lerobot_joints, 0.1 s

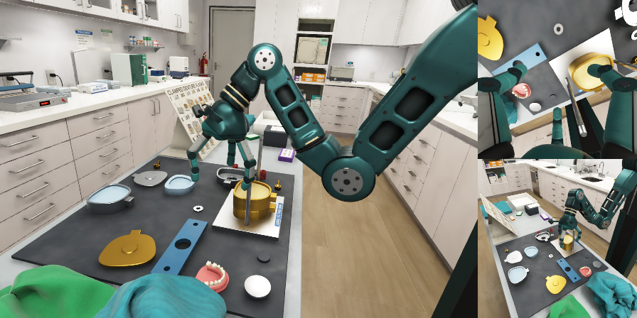R joints 7 16 125 25 -107 150, 462 -10 1037, 3 -5 -100, -80 -60 0, 109, tips 0 -63 153, 54 31 152, -54 31 152. Torso joints 766. Base. Camera 275 485 1287, 27 -88 -38, -95 -32 5
{"j1.pos": 7.1, "j2.pos": 16.4, "j3.pos": 125.3, "j4.pos": 25.3, "j5.pos": -107.2, "j6.pos": 149.9, "grip.pos": 74, "thumb_x.pos": 0.0, "thumb_y.pos": -63.0, "thumb_z.pos": 152.5, "index_x.pos": 54.4, "index_y.pos": 31.4, "index_z.pos": 152.3, "middle_x.pos": -53.9, "middle_y.pos": 31.1, "middle_z.pos": 152.4, "t1.pos": 766.4, "forward.pos": 0.0, "left.pos": 0.0, "turn_left.pos": 0.0}

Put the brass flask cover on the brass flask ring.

{"j1.pos": 5.0, "j2.pos": 20.0, "j3.pos": 119.1, "j4.pos": 29.6, "j5.pos": -107.5, "j6.pos": 144.7, "grip.pos": 74, "thumb_x.pos": 0.0, "thumb_y.pos": -62.9, "thumb_z.pos": 152.2, "index_x.pos": 54.6, "index_y.pos": 31.7, "index_z.pos": 152.0, "middle_x.pos": -54.4, "middle_y.pos": 31.1, "middle_z.pos": 152.3, "t1.pos": 766.4, "forward.pos": 0.0, "left.pos": 0.0, "turn_left.pos": 0.0}
